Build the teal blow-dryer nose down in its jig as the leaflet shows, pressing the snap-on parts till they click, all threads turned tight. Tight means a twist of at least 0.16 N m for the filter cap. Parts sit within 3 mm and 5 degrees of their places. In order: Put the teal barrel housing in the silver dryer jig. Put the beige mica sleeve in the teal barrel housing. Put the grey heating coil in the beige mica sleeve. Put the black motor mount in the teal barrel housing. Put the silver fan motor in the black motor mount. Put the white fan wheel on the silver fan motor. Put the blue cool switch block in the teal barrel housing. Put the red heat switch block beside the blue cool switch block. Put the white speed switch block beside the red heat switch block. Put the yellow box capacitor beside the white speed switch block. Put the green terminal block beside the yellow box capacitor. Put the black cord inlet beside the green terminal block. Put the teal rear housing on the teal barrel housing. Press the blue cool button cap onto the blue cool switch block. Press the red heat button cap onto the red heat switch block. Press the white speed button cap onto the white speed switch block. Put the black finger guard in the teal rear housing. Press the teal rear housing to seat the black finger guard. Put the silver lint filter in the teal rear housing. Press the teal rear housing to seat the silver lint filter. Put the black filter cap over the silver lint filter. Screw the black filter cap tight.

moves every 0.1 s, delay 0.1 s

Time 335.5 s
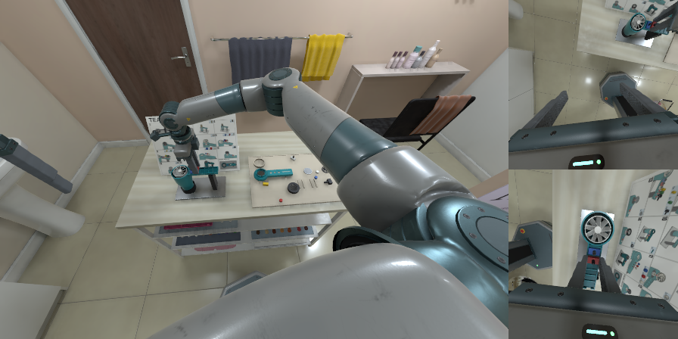C552 R436648363501600500492500600027e518559359 L382580290500600500591500541128e355489212 E476552

hold
R502499499
hold
hold
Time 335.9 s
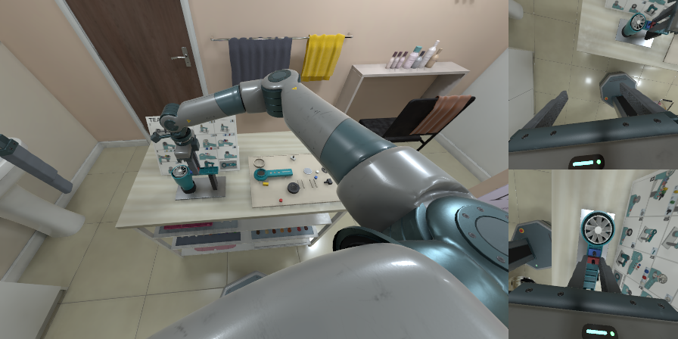C552 R436648363501600500492500600027e518559359 L382580290500600500591500541128e355489213 E476552

hold
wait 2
R501499500500500500510
R501499500500500501507
hold
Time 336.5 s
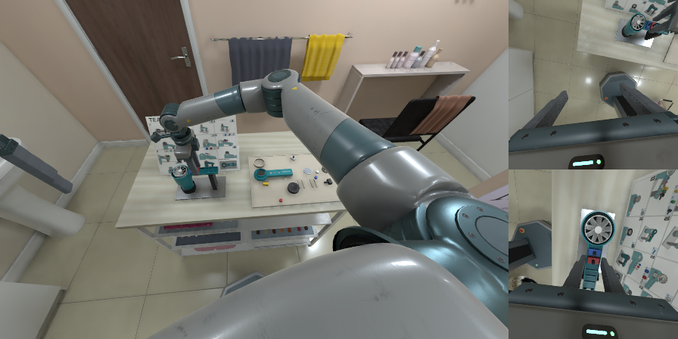C552 R436648363501600500492500600036e518559359 L382580290500600500591500541128e355489212 E476552

R502499499
hold
hold
hold
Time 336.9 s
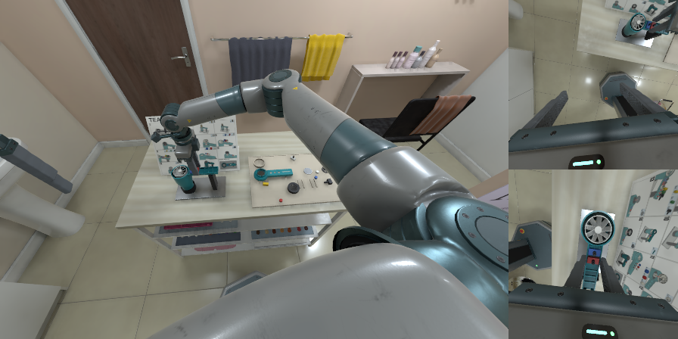C552 R436648363500600500492500600034e519559359 L382580290500600500591500541128e355489212 E476552

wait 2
R501493499
R501486499
R501474500
R503468500
R511470503500499500500
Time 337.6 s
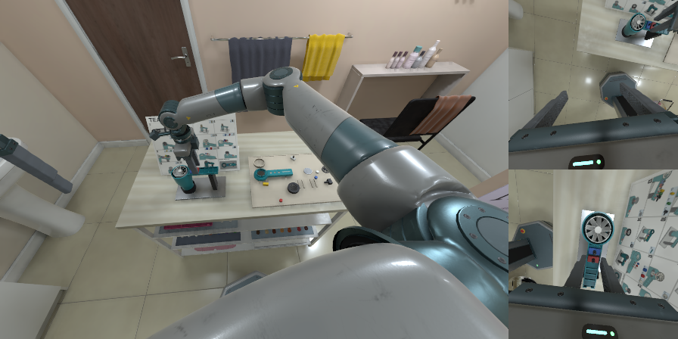C552 R436645363500600500492500600034e519557360 L382580290500600500591500541128e355489212 E476552

R522480507500497500506
R537493514500494500500
R550503520500492500500
R558511523500491500500
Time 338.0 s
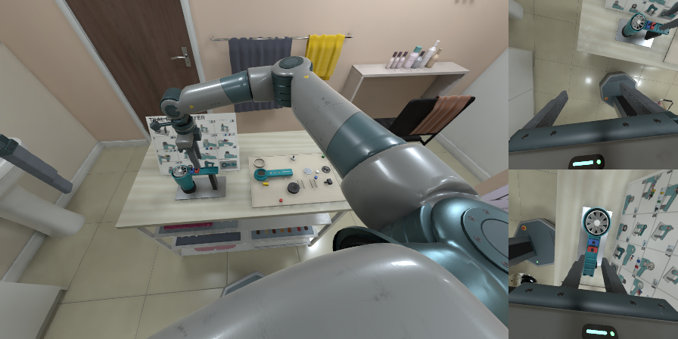C552 R444637366500600500488500599040e530552363 L382580290500600500591500541128e356489213 E476552

R561515523500490500500
R561517523500490499500
R561518523500490499500
R561517523500490499500e551506500
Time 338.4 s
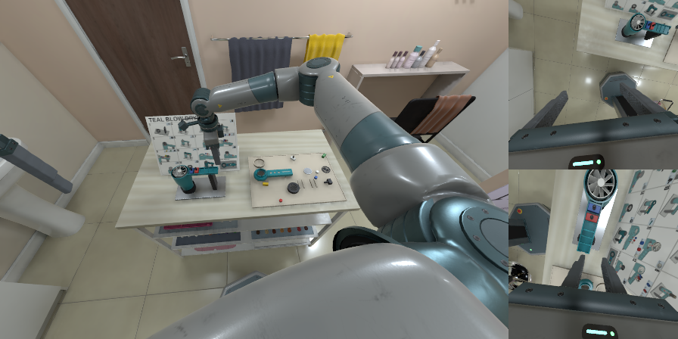C552 R464643374500600501476499597040e548555365 L382580290500600500591500541128e355489212 E476552

R561518523499490500500e550506499 Le500500504
R562517523500490500500
R562518524500490500500
R561516524500490500500
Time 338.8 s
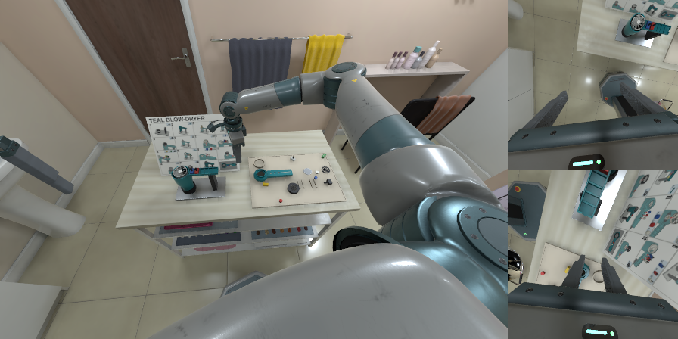C552 R484649383500600500465500594040e567557364 L382580290500600500591500541128e355489212 E476552

R561517523500490500500
R560517523500490500500
R561518523500490499500
R561517524500490499500e535504489
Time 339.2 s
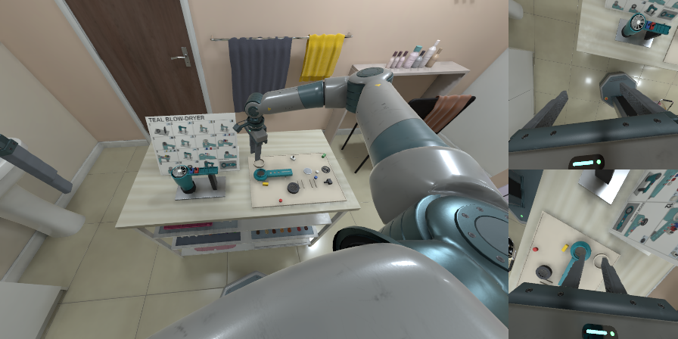C552 R505655391500600500454500589040e582560360 L382580290500600500591500541128e355489212 E476552

R561517524500490500500e532504489
R560517523500490500500
R560517523501490500500
R560518523501490500500
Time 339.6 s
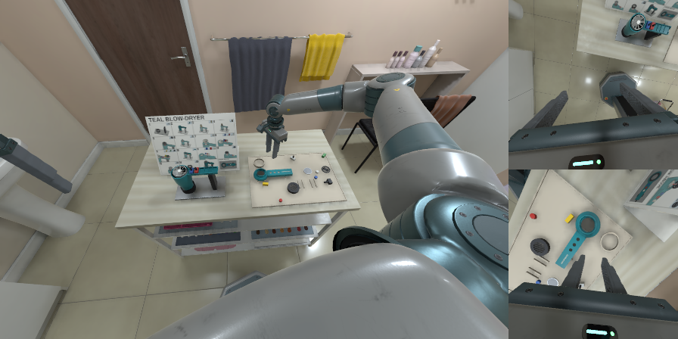C552 R526661399500600500443500582040e593561356 L382580290500600500591500541128e355489212 E476552

R560517523501490500500
R556515522500491500500
R551514519500492499500
R538510515501494500500
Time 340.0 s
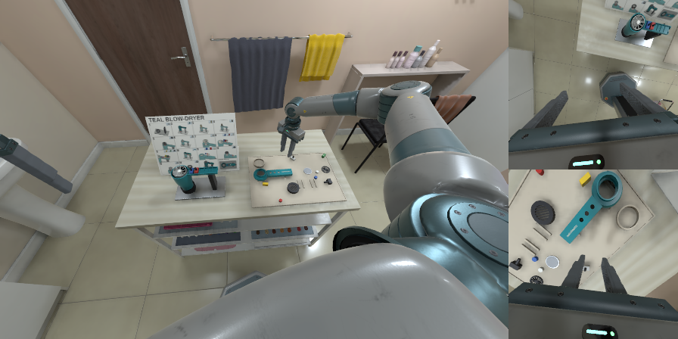C552 R545667407500600500434500575040e601564352 L382580290500600500591500541128e354489212 E476552

R527507510501496499500
R514502505
hold
R501499499500499500500
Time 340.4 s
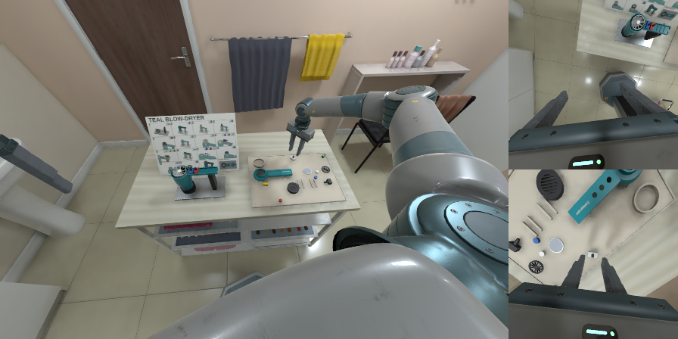C552 R554670411500600500430500572040e603565351 L382580290500600500591500541128e354489212 E476552

hold
R500499499500500500500
hold
hold
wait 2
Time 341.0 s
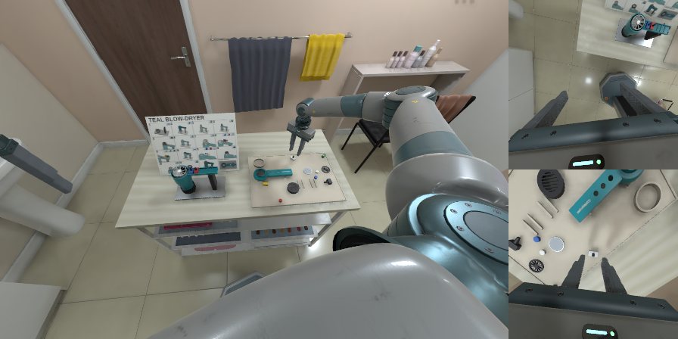C552 R554670411500600500430500572040e603565351 L382580290500600500591500541128e355489212 E476552

hold
hold
R498499498
hold
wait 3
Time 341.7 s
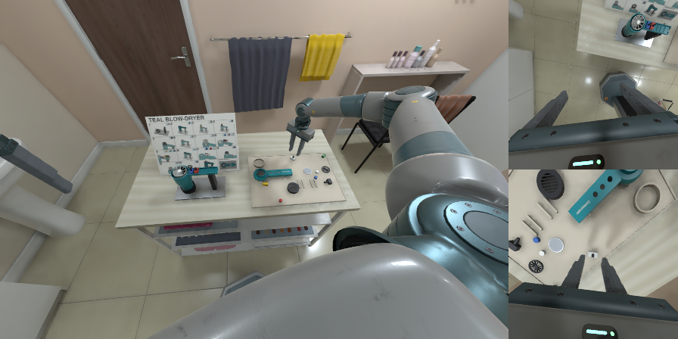C552 R554670411500600500430500572040e602566351 L382580290500600500591500541128e355489212 E476552

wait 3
R501504498500499500500
R501511498
R501520498e491508503
R500525498
R500524498
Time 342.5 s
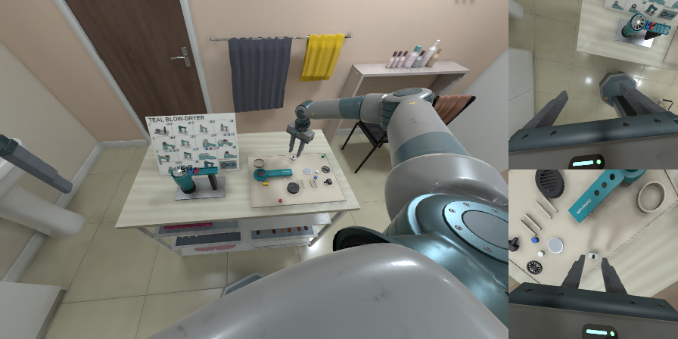C552 R554675411500600500430500571040e601568352 L382580290500600500591500541128e355489213 E476552

R500519499
R500511499
hold
hold
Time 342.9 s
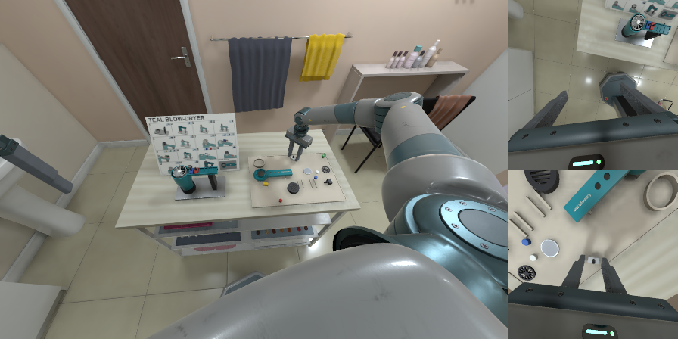C552 R554681411500600500430500571040e599571352 L382580290500600500591500541128e355489212 E476552

hold
R500499498500500500460
hold
hold
